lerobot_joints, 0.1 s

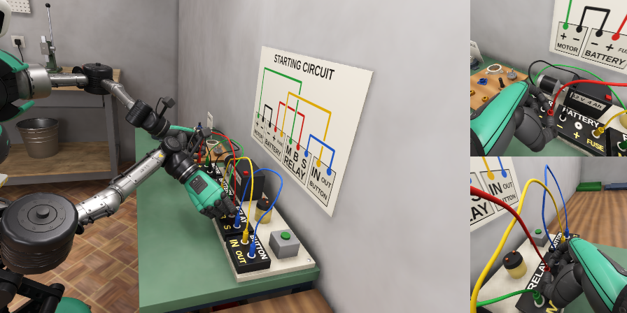R joints 75 19 -74 83 9 -99 145, 672 -99 59, 68 9 -73, 20 -98 6, 1, tips 19 34 106, 18 56 109, 6 45 63, -10 43 56, -22 42 51. L joints 97 48 -95 114 -148 73 -40, 606 111 102, 50 -45 -74, -67 -74 0, 2, tips 18 -33 107, 20 -55 108, 6 -45 63, -10 -43 56, -22 -42 51. Torso joints 216. Base. Camera 507 -683 482, 23 88 -41, 97 -21 9
{"right_j1.pos": 74.6, "right_j2.pos": 18.7, "right_j3.pos": -73.7, "right_j4.pos": 82.6, "right_j5.pos": 8.6, "right_j6.pos": -98.6, "right_j7.pos": 144.7, "right_grip.pos": 1, "right_thumb_x.pos": 18.6, "right_thumb_y.pos": 34.0, "right_thumb_z.pos": 106.4, "right_index_x.pos": 18.5, "right_index_y.pos": 55.6, "right_index_z.pos": 108.7, "right_middle_x.pos": 6.2, "right_middle_y.pos": 44.8, "right_middle_z.pos": 62.6, "right_ring_x.pos": -9.8, "right_ring_y.pos": 43.2, "right_ring_z.pos": 55.8, "right_little_x.pos": -21.9, "right_little_y.pos": 41.9, "right_little_z.pos": 51.0, "left_j1.pos": 96.9, "left_j2.pos": 47.5, "left_j3.pos": -95.0, "left_j4.pos": 113.7, "left_j5.pos": -147.6, "left_j6.pos": 72.6, "left_j7.pos": -39.7, "left_grip.pos": 2, "left_thumb_x.pos": 17.9, "left_thumb_y.pos": -33.2, "left_thumb_z.pos": 107.0, "left_index_x.pos": 19.6, "left_index_y.pos": -54.5, "left_index_z.pos": 108.5, "left_middle_x.pos": 6.4, "left_middle_y.pos": -45.1, "left_middle_z.pos": 63.4, "left_ring_x.pos": -9.8, "left_ring_y.pos": -43.2, "left_ring_z.pos": 56.5, "left_little_x.pos": -22.1, "left_little_y.pos": -41.9, "left_little_z.pos": 51.4, "t1.pos": 215.7, "forward.pos": 0.0, "left.pos": 0.0, "turn_left.pos": 0.0}

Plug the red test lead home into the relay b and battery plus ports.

{"right_j1.pos": 74.1, "right_j2.pos": 18.5, "right_j3.pos": -74.0, "right_j4.pos": 82.0, "right_j5.pos": 8.2, "right_j6.pos": -97.9, "right_j7.pos": 145.1, "right_grip.pos": 0, "right_thumb_x.pos": 18.5, "right_thumb_y.pos": 43.0, "right_thumb_z.pos": 101.4, "right_index_x.pos": 20.4, "right_index_y.pos": 46.6, "right_index_z.pos": 103.7, "right_middle_x.pos": 6.2, "right_middle_y.pos": 44.9, "right_middle_z.pos": 62.6, "right_ring_x.pos": -10.3, "right_ring_y.pos": 43.3, "right_ring_z.pos": 56.0, "right_little_x.pos": -21.9, "right_little_y.pos": 41.9, "right_little_z.pos": 50.2, "left_j1.pos": 96.9, "left_j2.pos": 47.5, "left_j3.pos": -95.0, "left_j4.pos": 113.5, "left_j5.pos": -147.6, "left_j6.pos": 72.6, "left_j7.pos": -39.7, "left_grip.pos": 0, "left_thumb_x.pos": 17.6, "left_thumb_y.pos": -37.5, "left_thumb_z.pos": 103.2, "left_index_x.pos": 20.7, "left_index_y.pos": -45.7, "left_index_z.pos": 103.5, "left_middle_x.pos": 6.4, "left_middle_y.pos": -45.2, "left_middle_z.pos": 63.4, "left_ring_x.pos": -9.8, "left_ring_y.pos": -43.3, "left_ring_z.pos": 56.2, "left_little_x.pos": -21.8, "left_little_y.pos": -41.5, "left_little_z.pos": 51.4, "t1.pos": 215.6, "forward.pos": 0.0, "left.pos": 0.0, "turn_left.pos": 0.0}
